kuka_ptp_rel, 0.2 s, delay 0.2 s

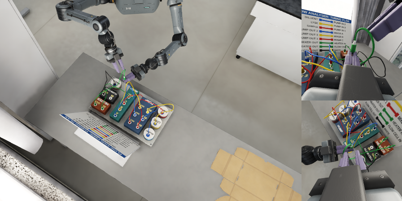R joints 114 42 -92 96 -71 3 118, 614 -163 1002, 50 28 -82, 49 -87 0, 24. L joints 46 10 -43 83 -26 -5 43, 647 -138 924, 50 -87 0, -87 -50 0, 4. Torso joints 215. Base. Camera 1413 -125 2249, -41 9 -91, 12 99 4

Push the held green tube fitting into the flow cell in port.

L: GRIP(0.0)
